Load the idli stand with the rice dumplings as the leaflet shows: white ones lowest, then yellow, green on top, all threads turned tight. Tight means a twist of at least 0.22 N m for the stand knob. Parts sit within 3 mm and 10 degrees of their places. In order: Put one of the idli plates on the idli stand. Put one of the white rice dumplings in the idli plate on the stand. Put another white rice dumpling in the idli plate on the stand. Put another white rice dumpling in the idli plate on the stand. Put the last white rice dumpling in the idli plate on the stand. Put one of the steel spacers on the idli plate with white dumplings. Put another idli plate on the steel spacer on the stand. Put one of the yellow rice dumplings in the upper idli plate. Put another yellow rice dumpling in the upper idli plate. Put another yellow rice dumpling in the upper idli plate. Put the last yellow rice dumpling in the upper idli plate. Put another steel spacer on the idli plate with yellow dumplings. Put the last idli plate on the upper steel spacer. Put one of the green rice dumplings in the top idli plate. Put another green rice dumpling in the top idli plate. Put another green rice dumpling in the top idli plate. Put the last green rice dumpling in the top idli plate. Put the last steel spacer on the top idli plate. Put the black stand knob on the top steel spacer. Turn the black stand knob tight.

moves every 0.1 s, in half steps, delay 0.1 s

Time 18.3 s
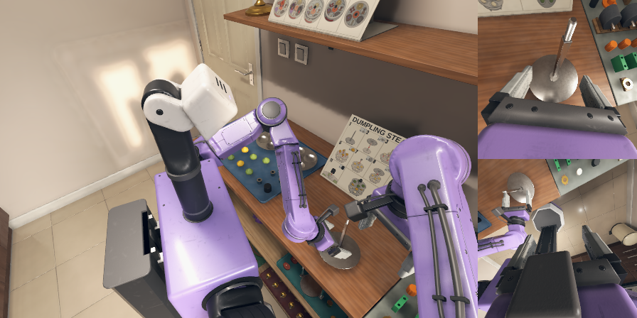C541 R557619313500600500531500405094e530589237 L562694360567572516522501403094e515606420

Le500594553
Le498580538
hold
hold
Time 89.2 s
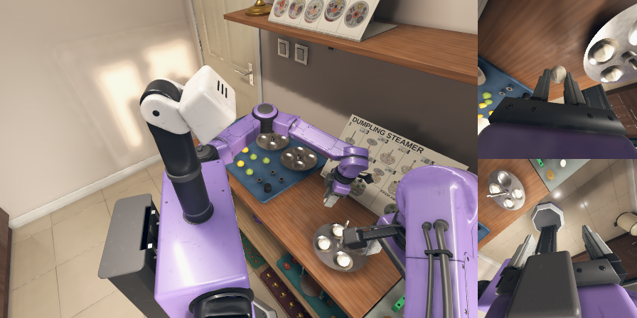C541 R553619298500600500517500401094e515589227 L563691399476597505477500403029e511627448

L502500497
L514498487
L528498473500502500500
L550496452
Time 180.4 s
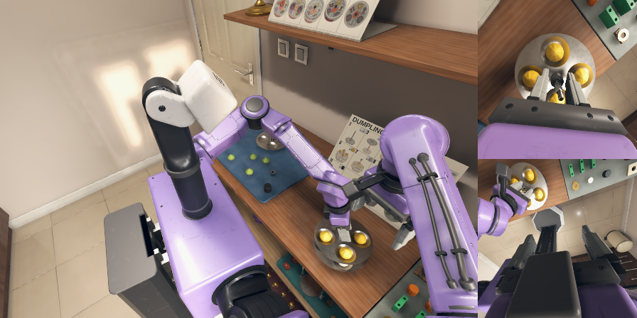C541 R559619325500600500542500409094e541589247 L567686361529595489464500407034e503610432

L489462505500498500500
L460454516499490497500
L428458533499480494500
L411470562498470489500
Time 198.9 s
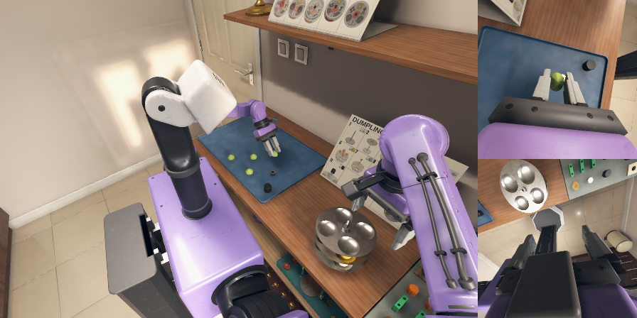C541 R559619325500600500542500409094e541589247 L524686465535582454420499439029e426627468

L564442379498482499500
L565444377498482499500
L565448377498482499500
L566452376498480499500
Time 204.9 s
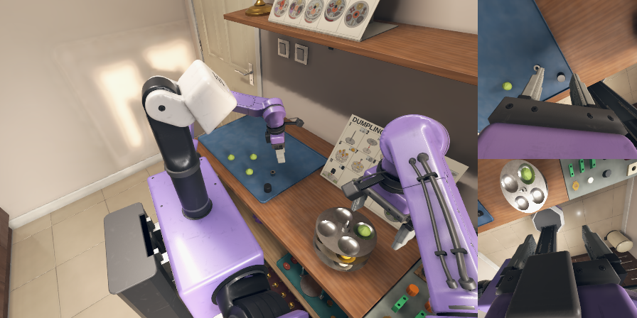C541 R559619325500600500543500409094e541589247 L525673447513599497488499401052e438605465

L396542598502492521500e422586507
L395544595502492521500e427610503
L395546593502492521500
L392548590503490524500e436628487
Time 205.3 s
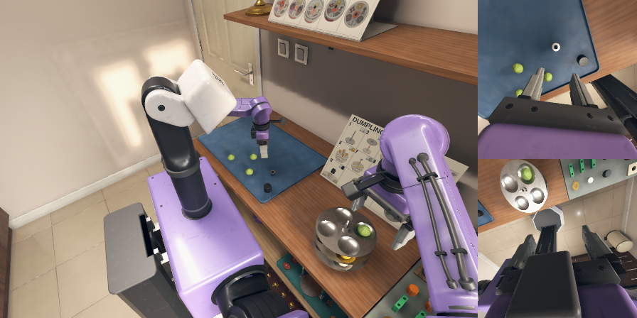C541 R559619325500600500543500409094e541589247 L508679463503600498493499400052e424619466

L390548589503490524500e444610479
L389548591503490524500
L388548593503490524500
L388548593503490524500
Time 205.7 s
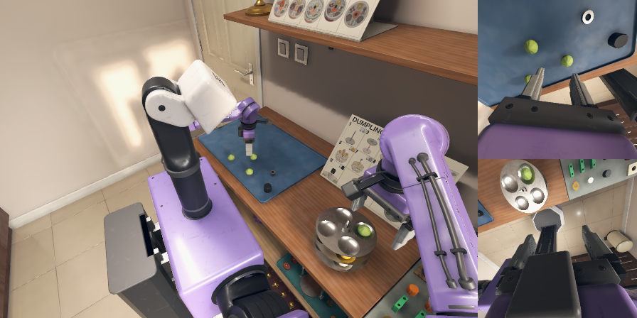C541 R559619325500600500542500409094e541589247 L491687478492600499498499400052e415638464

L390548589501490523500
L395548585502492521500
L411548572502492518500
L435548552503494514500
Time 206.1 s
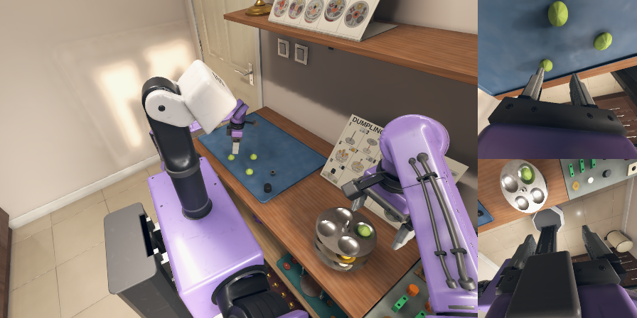C541 R559619325500600500542500409094e541589247 L474694492481598498503499400052e408644460

L461540532
L480526515
hold
hold
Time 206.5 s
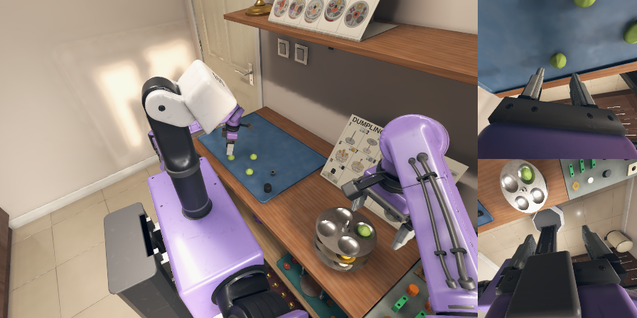C541 R559619325500600500543500409094e541589247 L468700497476597499505500400052e407646458

hold
hold
L500514500
L502530501502502501500
L502542501
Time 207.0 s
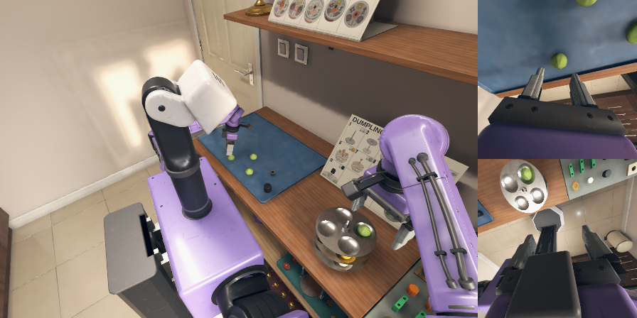C541 R559619325500600500543500409094e541589247 L468701497476597499505500400052e407646458

L501546498
L501546498500500500500
L500542500
L500528500
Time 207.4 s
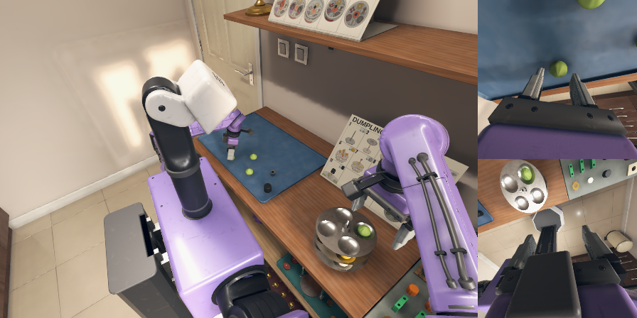C541 R559619325500600500543500409094e541589247 L468709497475597500505501400052e407647458

hold
hold
L500502500500500500497
L500500500500500500496
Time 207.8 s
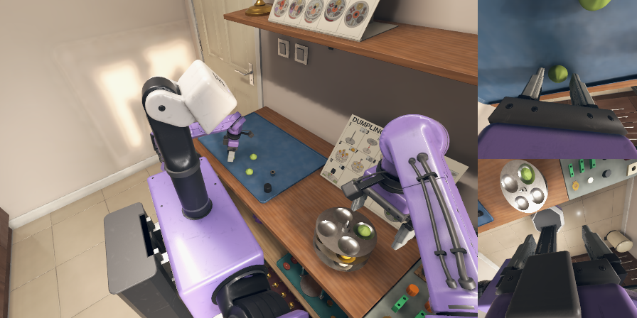C541 R559619325500600500543500409094e541589247 L468712497475597499505501400051e408647458

L500500500500500500497
hold
L500500500500500500497
hold
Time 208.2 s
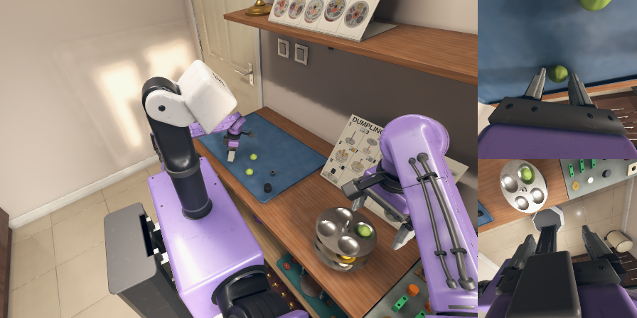C541 R559619325500600500542500409094e541589247 L468712497475597499505501400043e408647458

L500500500500500500497
hold
L500500500500500500497
hold
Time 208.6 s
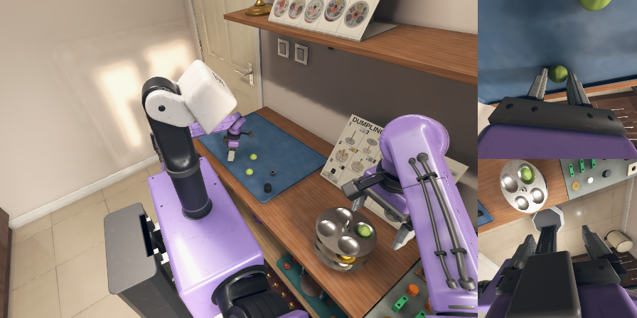C541 R559619325500600500543500409094e541589247 L468712497475597499505501400037e408647458

L500500500500500500497
hold
hold
L500498500500500500497
hold
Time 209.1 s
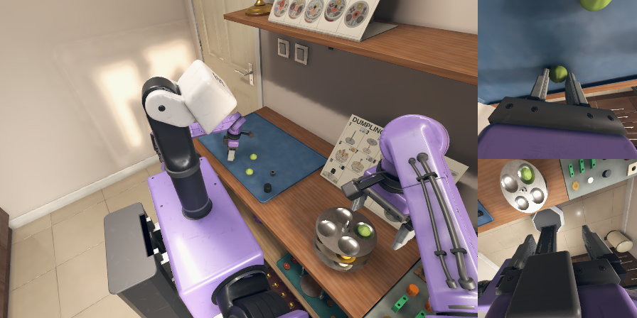C541 R559619325500600500543500409094e541589247 L468712497475597499505501400034e408647459

hold
L500500500500500500497
hold
hold
L500478500500500500497
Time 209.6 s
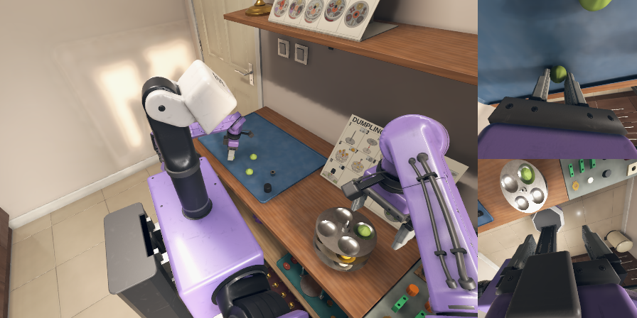C541 R559619325500600500543500409094e541589247 L468712497475597499505500400031e408647459

L499454497
L506420487
L517398473500498500500
L533398445500494500500
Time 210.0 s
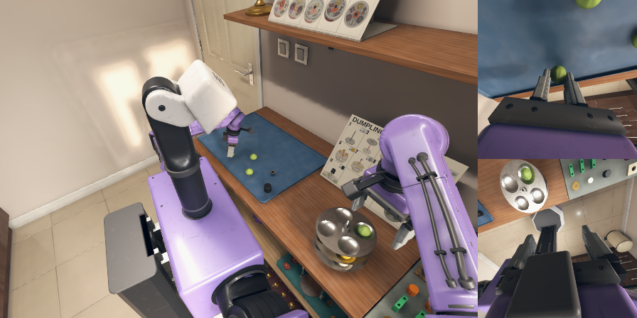C541 R559619326500600500542500409094e541589247 L468704497476597499505501400029e407646458

L551410416499490502500
L563428395499488502500
L571438384499488502500
L573444380499488502500
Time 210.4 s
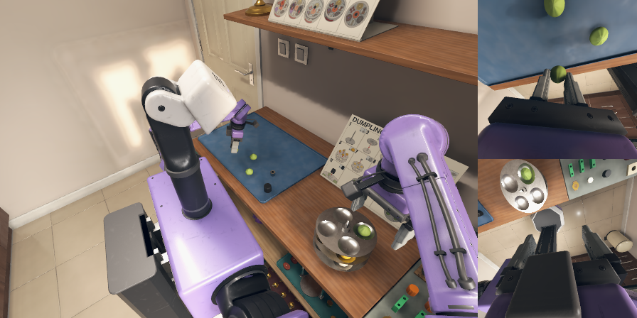C541 R559619325500600500542500409094e541589247 L476689484476597499510501400029e409642460

L574446379499486502500
L572446377498486499500
L572448377498486499500
L572450377498486499500
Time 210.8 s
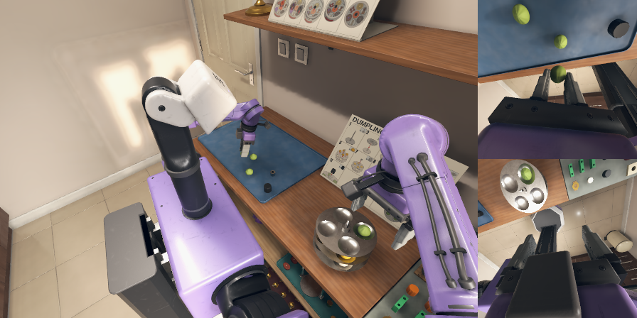C541 R559619325500600500542500409094e541589247 L488681465476597497516501401029e417633465

L574452376497486501500
L575458374497486501500
L577462371498486499500
L577466371498486499500
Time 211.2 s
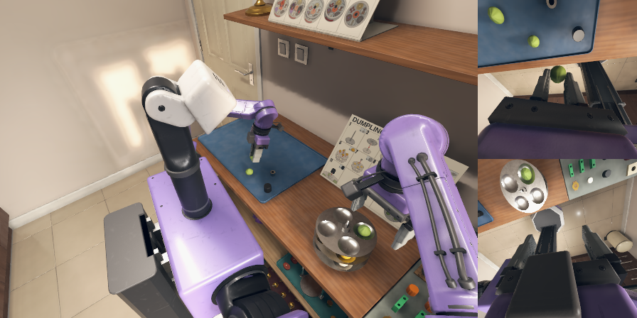C541 R559619325500600500543500409094e541589247 L500673445475597496523502403029e430617467

L578468369497486498500
L578472369497486498500
L578476369497486498500
L578482369498486499500
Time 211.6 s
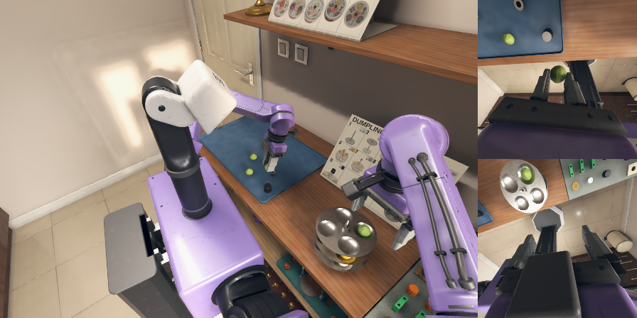C541 R559619325500600500543500409094e541589247 L513668425476597494530502405029e449606465

L579486368498486499500
L579490368498486499500
L579494368497486498500
L579498368497486498500
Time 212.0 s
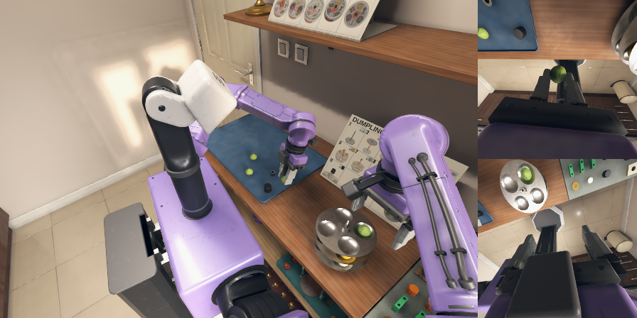C541 R559619325500600500542500409094e541589247 L526666404477597493537502407029e469601458

L581500369497486498500
L580500370498486499500
L580500370498486499500
L577504374498486499500
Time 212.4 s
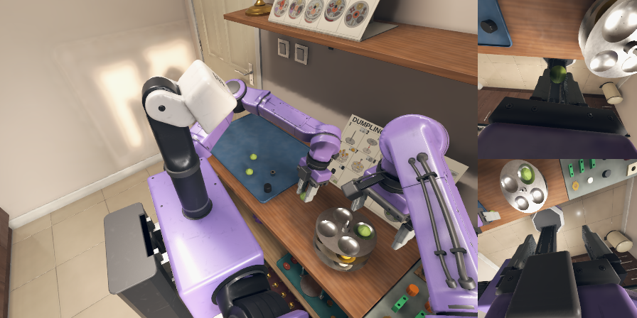C541 R559619325500600500543500409094e541589247 L539665383477597490544501410029e487600446

L573510380498486499500
L556522408
L538534438
L519528469499496497500
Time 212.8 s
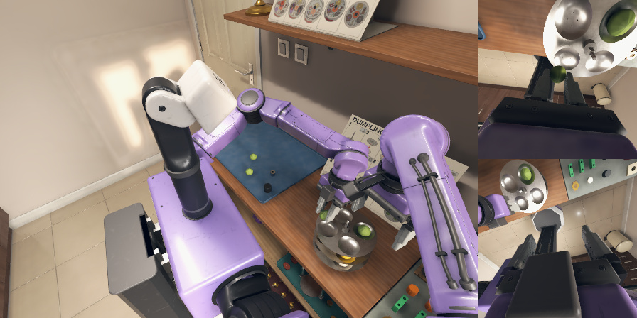C541 R559619325500600500542500409094e541589247 L549667365478597489549501413029e501603431

L508518488
hold
hold
hold
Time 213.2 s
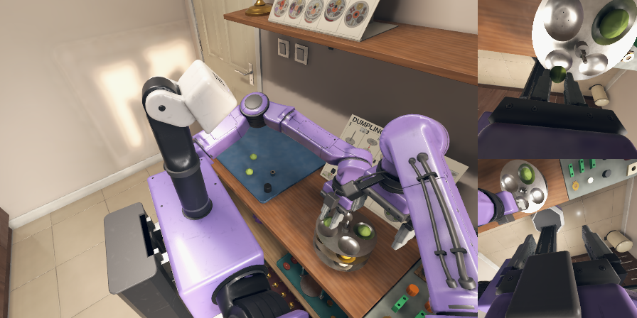C541 R559619326500600500543500409094e541589247 L551670363479597488550501414029e504605427

hold
L500516500498500499500
L500530500
L499540502
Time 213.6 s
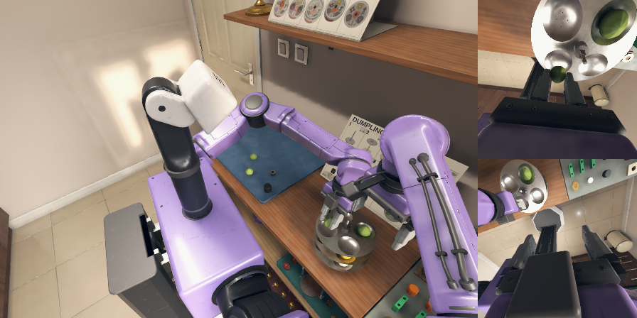C541 R559619325500600500542500409094e541589247 L551671363479597488550500414029e504605428

L499540502
L500534500
L500526500500500500514
hold
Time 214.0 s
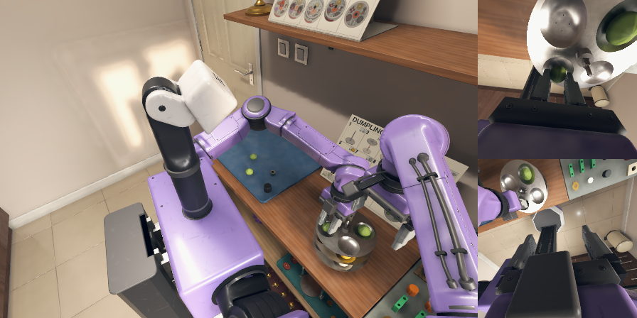C541 R559619325500600500542500409094e541589247 L551678363479597488550500414029e505608428

hold
hold
L500498500
L500480500
L498458503
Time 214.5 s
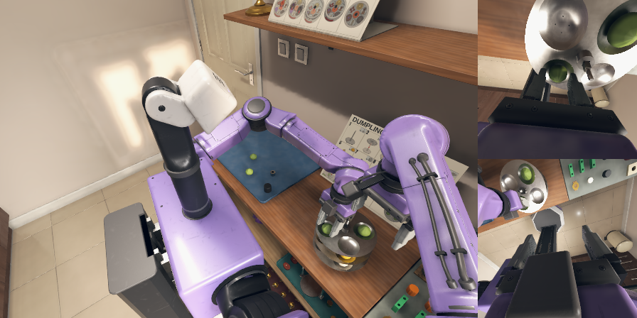C541 R559619325500600500543500409094e541589247 L551679363479597488550500414043e505609428

L491432520
L482420544500498500503
L468434578501496498500
L456460606501496498500
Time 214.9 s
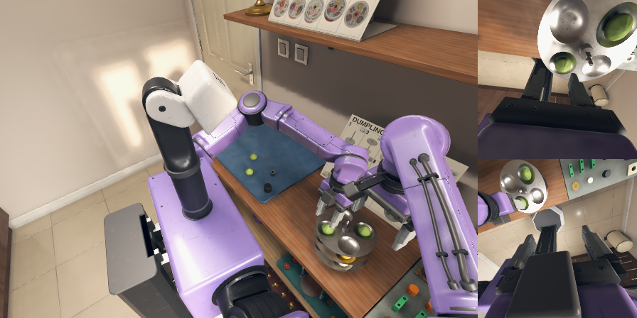C541 R559619325500600500542500409094e541589247 L549669367480597488551500414046e502605430

L448484625501496498500
L445496632501496498500
L444500634503494499500
L444502634504494498503
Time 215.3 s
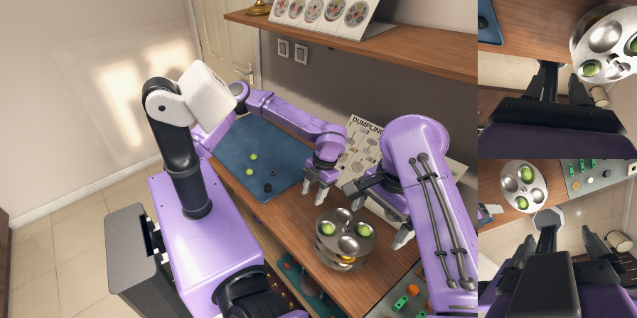C541 R559619326500600500543500409094e541589247 L542665386482598487553499415046e490601444

L443506636504494498500
L443508636504496498500
L443514636504496498500
L444518634504496498500
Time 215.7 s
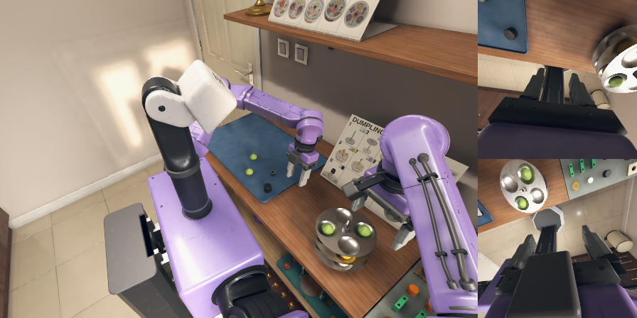C541 R559619325500600500542500409094e541589247 L533666408484598488556499417049e473602457

L444524634504496498500
L445528632504494498503
L445534632
L446538631503494499500
